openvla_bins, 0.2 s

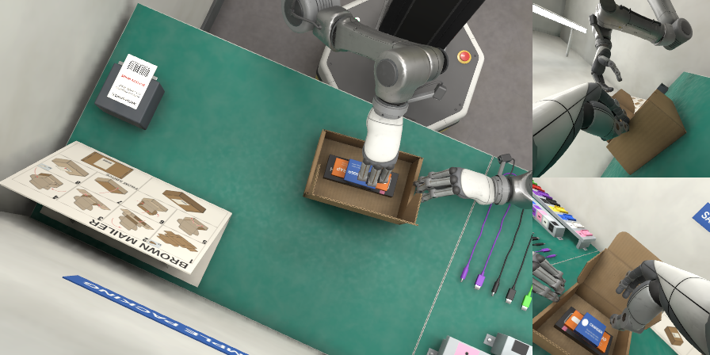R 230 -30 1224, -3 29 96, -20 94 -29, 41, tips 14 22 134, 25 79 135, 7 79 135, -11 79 132. L 355 24 1339, -80 21 56, 60 30 74, 0, tips 18 -48 134, 25 -60 137, 7 -57 135, -11 -52 132. Base. Camera 1414, 0 -14 -99

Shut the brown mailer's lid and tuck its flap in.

127 136 92 116 126 121 75 129 133 128 128 126 128 128 126 128 128 125 128 128 128 128 128 128 128 0 128 128 128 128 128 128 128 128 128 128 128 128 128 128 128
